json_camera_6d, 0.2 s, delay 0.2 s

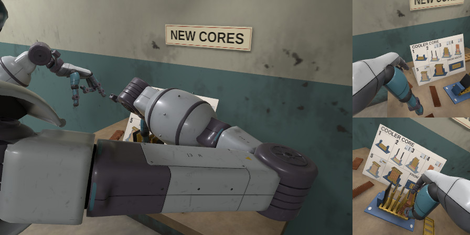R -78 87 989, -7 88 47, 59 -34 73, 31, tips 21 23 153, 21 94 155, 9 54 92. L -364 -84 1163, 36 93 12, -58 32 -75, 85, tips 21 14 152, 22 -128 153, 9 -54 93. Base. Camera 612, -1 -93 -38
{"right": {"position": [-0.078, 0.087, 0.989], "rotation": [-0.802, -0.333, 0.496, 0.593, -0.342, 0.729], "gripper": 0.031, "thumb": [0.021, 0.023, 0.153], "index": [0.021, 0.094, 0.155], "middle": [0.009, 0.054, 0.092]}, "left": {"position": [-0.364, -0.084, 1.163], "rotation": [0.735, -0.199, -0.649, -0.577, 0.320, -0.752], "gripper": 0.085, "thumb": [0.021, 0.014, 0.152], "index": [0.022, -0.128, 0.153], "middle": [0.009, -0.054, 0.093]}, "base": [0.000, 0.000, 0.000]}

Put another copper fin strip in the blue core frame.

{"right": {"position": [-0.070, 0.030, 0.960], "rotation": [-0.798, -0.355, 0.486, 0.594, -0.334, 0.732], "gripper": 0.038, "thumb": [0.021, 0.018, 0.153], "index": [0.021, 0.097, 0.154], "middle": [0.009, 0.054, 0.093]}, "left": {"position": [-0.354, -0.074, 1.150], "rotation": [0.647, -0.083, -0.758, -0.693, 0.351, -0.630], "gripper": 0.060, "thumb": [0.022, -0.002, 0.154], "index": [0.022, -0.106, 0.155], "middle": [0.008, -0.054, 0.093]}, "base": [0.000, 0.000, 0.000]}
